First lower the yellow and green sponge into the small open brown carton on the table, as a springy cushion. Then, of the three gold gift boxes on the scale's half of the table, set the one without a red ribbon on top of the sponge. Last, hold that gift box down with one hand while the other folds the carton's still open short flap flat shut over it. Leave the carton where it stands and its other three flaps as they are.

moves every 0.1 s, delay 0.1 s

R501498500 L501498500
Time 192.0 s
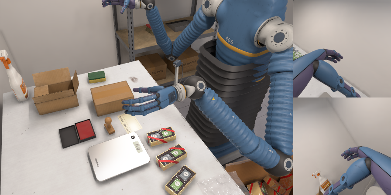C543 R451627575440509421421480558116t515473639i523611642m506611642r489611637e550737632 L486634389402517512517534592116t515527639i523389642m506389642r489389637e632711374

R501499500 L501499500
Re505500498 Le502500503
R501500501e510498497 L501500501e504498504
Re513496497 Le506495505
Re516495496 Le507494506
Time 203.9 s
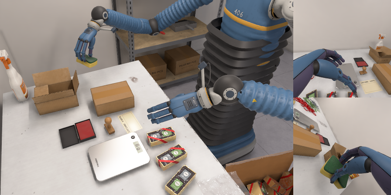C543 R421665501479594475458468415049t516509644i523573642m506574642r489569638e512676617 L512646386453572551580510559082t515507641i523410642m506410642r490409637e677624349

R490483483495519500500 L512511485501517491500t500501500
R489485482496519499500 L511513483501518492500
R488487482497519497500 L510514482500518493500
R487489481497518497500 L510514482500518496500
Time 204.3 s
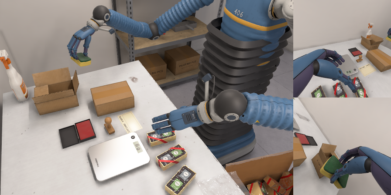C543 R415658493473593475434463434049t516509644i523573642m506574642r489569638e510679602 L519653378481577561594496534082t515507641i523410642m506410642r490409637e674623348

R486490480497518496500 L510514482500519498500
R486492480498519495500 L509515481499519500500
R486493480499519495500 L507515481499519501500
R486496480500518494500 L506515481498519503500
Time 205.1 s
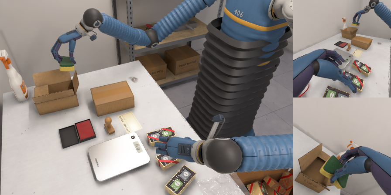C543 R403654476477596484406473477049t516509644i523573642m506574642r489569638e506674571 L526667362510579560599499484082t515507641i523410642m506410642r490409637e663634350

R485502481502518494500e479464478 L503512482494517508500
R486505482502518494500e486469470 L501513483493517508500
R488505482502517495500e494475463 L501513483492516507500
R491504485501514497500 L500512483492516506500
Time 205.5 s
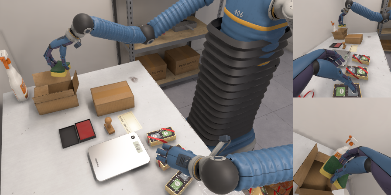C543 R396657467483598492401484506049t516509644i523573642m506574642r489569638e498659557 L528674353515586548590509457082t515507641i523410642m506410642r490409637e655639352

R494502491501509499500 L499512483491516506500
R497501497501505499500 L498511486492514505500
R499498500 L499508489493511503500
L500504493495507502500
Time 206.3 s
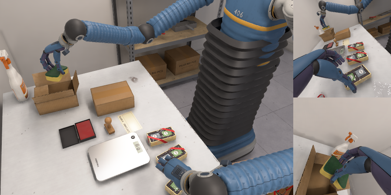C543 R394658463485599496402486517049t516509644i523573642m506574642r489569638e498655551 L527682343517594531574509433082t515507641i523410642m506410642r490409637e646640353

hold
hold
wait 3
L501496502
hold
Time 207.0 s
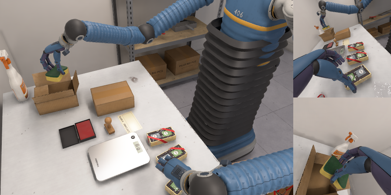C543 R394658463485599496402486517049t516509644i523573642m506574642r489569638e498655551 L527682343517594531574508433082t515507641i523410642m506410642r490409637e646640353

hold
hold
R500504501
R500512501
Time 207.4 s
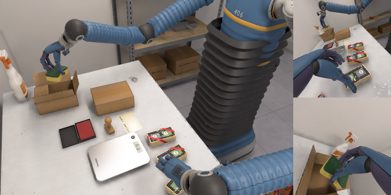C543 R394658463485599496402486517049t516509644i523573642m506574642r489569638e498656551 L527682343517594531574508433082t515507641i523410642m506410642r490409637e646640353

R500525501
R500534501
R500538502499501501500
R500538502 L501498502
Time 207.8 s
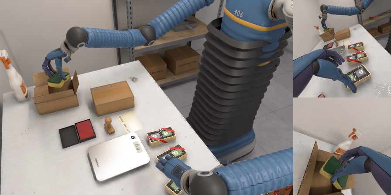C543 R394670463485599496403486518049t516509644i523573642m506574642r489569638e502661552 L527682343517594531574508433082t515507641i523410642m506410642r490409637e646640353

R500537501e507510500 L502502503e498500500
R500535501e506507500 L503508504
R500532502500500500500e506507498 L503518506
R501530501e506508497 L504526509t500499500i500502500m500502500r500502500
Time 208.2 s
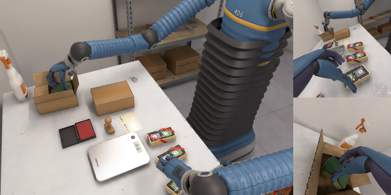C543 R393686463485599495403486518049t516509644i523573642m506574642r489569638e505666553 L528685344517594531574508433082t515507641i523410642m506410642r490409637e648640353

R501527501 L505529510t500495501i500505500m500505500r500505500
R500519501t499501500m500499500 L505526509t500492501i500508500m500508500r500508500
R501511501t499498500i500502500m500502500r500503500 L504519508t500490502i500510500m500510500r500510500
R501507502t499492499i500509500m500509500r500512500 L503512506t500489501i500511500m500511500r500511500
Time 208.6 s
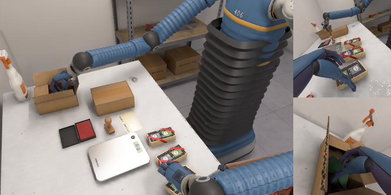C543 R393697463485599495403486518050t516508644i523573642m506574642r489569638e507669553 L529697347517593531574508433069t515501643i523417642m506417642r490416637e650645355

R501503502t499489498i500512500m500512500r500514500 L502506504t500497501i500502500m500501500r500506500
Rt500491499i500510500m500510500r500514499 Lt500492502i500503500m500501500r500501500
Rt500493499 L501502502t500485503i499507499m500502499r500502500
Rt500495499 Lt500481502i499509498m500504499
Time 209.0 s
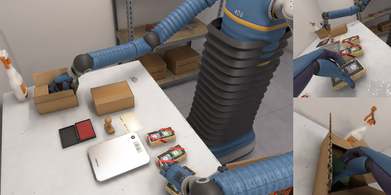C543 R393699463485599495403486518075t515497642i523586642m506586642r489586637e507669553 L530699348517594531574508433060t515496644i523421642m506421642r490421638e650646355

Lm500504499
Rr500499500 Lt499484502r500503499
Rt500501500
Rt500502500
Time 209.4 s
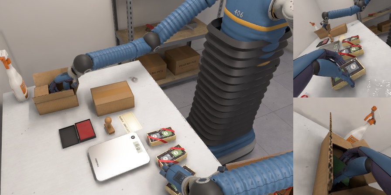C543 R393699463485599495403486518079t515493641i523587642m506587642r489588637e507669553 L530699348517594531574508433059t516495644i523421642m506421642r490421637e650646355

Rt500503500
hold
hold
hold
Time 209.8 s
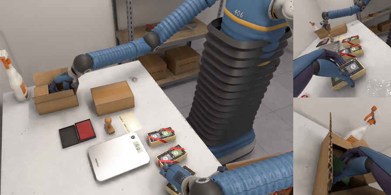C543 R393699463485599495403486518075t515497642i523587642m506587642r489587637e507669553 L530699348517594531574508433059t516495644i523421642m506421642r490421637e650646355

R500495501t499499500 L500496502
R501491501500500501500 L500490503
R502482501501500503500 L497479505500499502500
R503474501501500505500 L493468509499498503500
R502463501501500506500 L486461515498496506500e501492497
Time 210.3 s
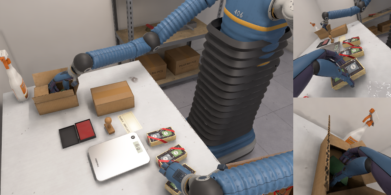C543 R393696463483598496403484518076t515496642i523587642m506587642r489587637e507669554 L529696349516594531574509433058t515494644i523421642m506421642r489421637e651645355

R502457501501500506500t500501500i500499500m500498500r500498500 L478460522497495508500e501493498
R503451502500501505500t500502501m500499500 L472463527497493510500e497497499
R505449505500501504500t500508502i500495500m500497500 L468468531497491512500
R510453512501500504500t500501500i500499500m500499500 L466473533498491513500
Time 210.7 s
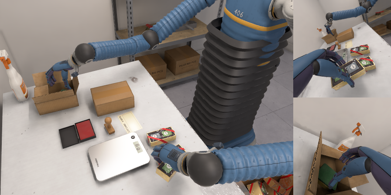C543 R394679463475597497405476518074t515497642i523586642m506586642r489586637e504667555 L520681357504596528578514439058t515494644i523421642m506421642r489421637e652641353

R516461519501498503500t500505501i500496500m500497500e495501518 L464476535498491513500
R519473524500495504500t500497499i500501500m499500500e499509530 L463480536498490513500
R520483525499491507500m500501500 L462482537499490513500
R518490522498488509500t500496499m500501500 L462484537499490513500
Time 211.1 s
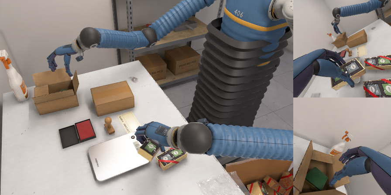C543 R401662471468595496406468514068t515500643i523584643m506584642r489586637e503669568 L501670373481595523582529450058t515494644i523421642m506421642r489421637e649645355

R516495519498486511500 L461486537500491512500
R515496518499485512500 L460488537501491511500
R515497518499485512500 L460489537501491509500e471514511
R514498518498485512500 L460490537502491508500e468513512
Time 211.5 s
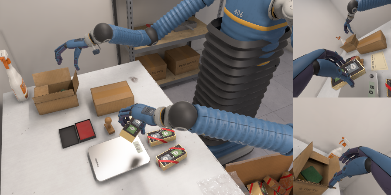C543 R407659478454588487412453495072t515498643i523585642m506585642r489586637e507677587 L484665388463591520582542462058t515494644i523421642m506421642r489421637e639651359

R515499518498485512500 L459489538503491507500
R515499518498485512500 L458492538504491505500t501486502r500503500
R514499518498485512500e510503549 L458492537504491503500
R513500518498485511500 L458493537504491501500
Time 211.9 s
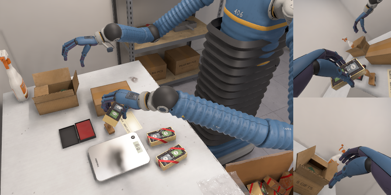C543 R412658484443578474425438478072t515498642i523585642m506585642r489586637e512680608 L466661403453586519583550475058t515495644i523421642m506421642r489421638e623657366

R514501519498485511500 L458493538505491499500
R517502523498486511500 L457493537506491497500
R520503527498488509500 L456494537506491496500
R523504531498492506500 L456495537506490495500
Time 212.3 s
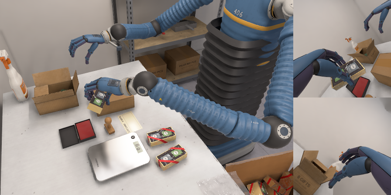C543 R417659491438569462440428467072t515498642i523585642m506585642r489586637e517680623 L450659417453586520586550488058t515495644i523421642m506421642r489421638e608662375

R525505531499495503500e520499541 L457495536506490493500
R520504523e515498529 L457496536506490491500
R512502513e509499515 L456496535507490491500
R505500505e504500505 L456498535507490490500
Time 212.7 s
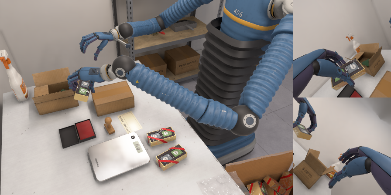C543 R427661503438565456447424463072t515498642i523585642m506585642r489586637e526679641 L429657435460589523592539507058t515495644i523421642m506421642r489421638e580662396

R502499501500500500500e500501501 L456499535506490489500
Re499501499 L456499535505490489500
L457500535505490489500
L458501535505490490500
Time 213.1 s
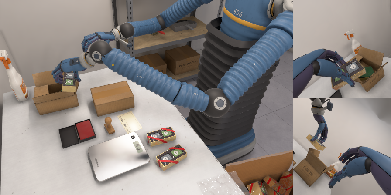C543 R428662504438565456447424463072t515498642i523585642m506585642r489586637e526679642 L413658448470591527594525521058t515495644i523421642m506421642r489421638e564657409

L461503533504490491500
R502498500 L469503527502491493500
L478502519501494495500
L489501509
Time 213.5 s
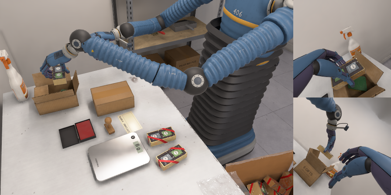C543 R428661504438565456447424463072t515498642i523585642m506585642r489586637e526679642 L395659463479593529593510536058t515495644i523421642m506421642r489421638e545643432

L497499503500498499500
L501498499500499500500
R501498499
Lt500487501i500509499
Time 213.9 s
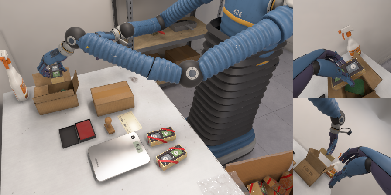C543 R428661504438565456447424463072t515498642i523585642m506585642r489586637e526679642 L393660465480594529592508537058t515495644i523421642m506421642r489421638e544642433

L501499500
hold
L502498500
hold
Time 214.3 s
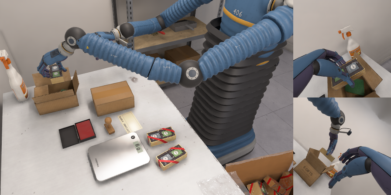C543 R428661504438565456447424463072t515498642i523585642m506585642r489586637e526679642 L393660465480594529592508537059t515495643i523422642m506421642r489421638e544642433

hold
hold
R502498499 L502498498
hold
hold
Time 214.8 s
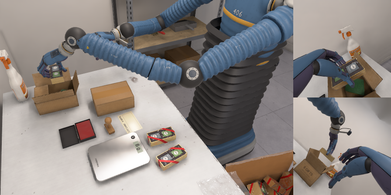C543 R428661504438565456447424463072t515498642i523585642m506585642r489586637e526679642 L393660465480594529592508537059t515495643i523422642m506421642r489421638e544642433

L502497499
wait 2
L502503500
L502511500
L503521499499501500500e501506503
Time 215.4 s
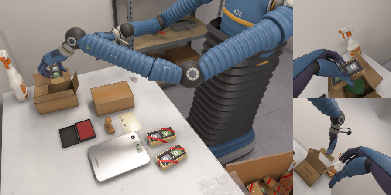C543 R428661504438565456447424463072t515498642i523585642m506585642r489586637e526679642 L394662464480594529592508537059t515495643i523422642m506421642r489421638e545644433

L503528498e503508503
L503530498e503510505
L503529499499500500500
L502525500
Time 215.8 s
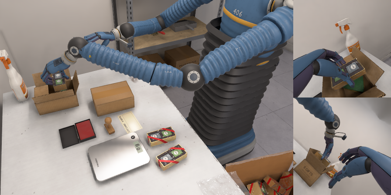C543 R428661504438565456447424463072t515498642i523585642m506585642r489586637e526679642 L394672464480594528593508537059t515495643i523422642m506421642r489421638e546647433

L502522500
L502520500
L502518499
L501514500e499500503
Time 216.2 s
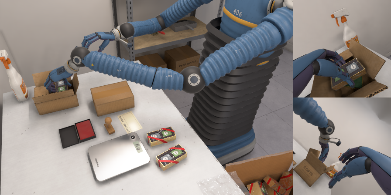C543 R428661504438565456447424463072t515498642i523585642m506585642r489586637e526679642 L394683464481594527593509536059t515495643i523422642m506421642r489421638e548651435

L501511500t501490502i499506499m500503500e498497501
L502507499t500497501i500502500m500501500r500501500e498497502
R501497499 L502502499t500501500i500499500m500499500r500499500
L501500499
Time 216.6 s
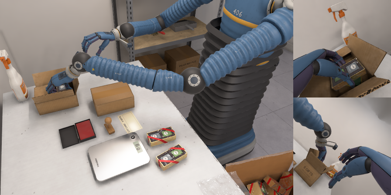C543 R428661504438565456447424463072t515498642i523585642m506585642r489586637e526679642 L394689464480594527593509536060t515496644i523421642m506421642r489421638e548652434

Li500499500m500499500r500499500
Lt500501500i500499500m500499500r500499500
L502498500t500503500i500497500m500497500r500497500
Lt500504499i500497500m500497500r500496500
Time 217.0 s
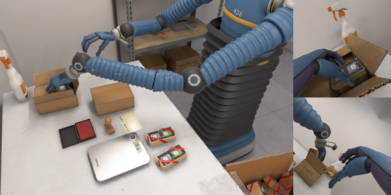C543 R428661504438565456447424463072t515498642i523585642m506585642r489586637e526679641 L394690464480594527593509536063t515498643i523419642m506419642r489419638e548652435

Lt500503499m500498500
hold
L502497500500500501500
L502496500500500502500
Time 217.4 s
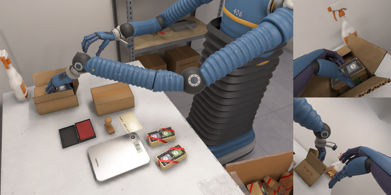C543 R428661504438565456447424463072t515498642i523585642m506585642r489586637e526679641 L394690464480594527593509536069t515501643i523417642m506417642r489416638e549652434

L503494499499499504500
L503490499498498506500
L503485500497498508500
L502479500497497509500
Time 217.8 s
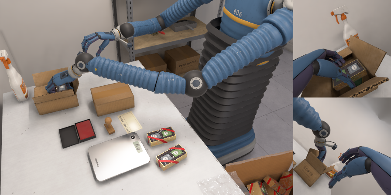C543 R428661504438565456447424463072t515498642i523585642m506585642r489586637e526679641 L394687464473593525591516538069t515501643i523417642m506417642r489416638e550654433

R502500496 L497480496498497508500
R502502488501500499500 L489486491500498506500
R501509478502500498500 L481492487502499504500
R501517470503500497500 L477496484502499502500
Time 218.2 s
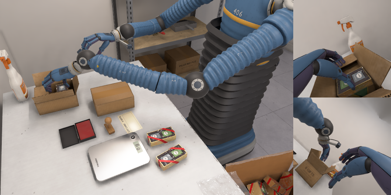C543 R428662500438566456446424462072t515498642i523585642m506585642r489586637e525680639 L391681461463590522588526541069t515501643i523417642m506417642r489416638e552655432

R500525467504500496500e492508470 L479499486502499501500e482474511
R498529469504500495500e492507471 L485503490502499501500e485475506
R496530475503500495500e495506476 L492505492e490481503
R495526483502500497500 L498506496e494489503
